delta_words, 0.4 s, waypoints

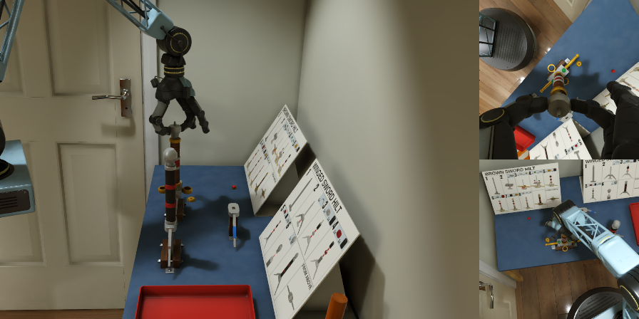R -176 509 1464, 1 100 1, 71 -1 71, 34, tips 0 -30 157, 30 95 176, 0 27 159, -30 99 175. Camera 791, 2 37 93, 100 -4 0

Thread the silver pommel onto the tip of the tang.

R down 2 near 1 cw 40 close 15t500508497i500500500m500486495r500500500
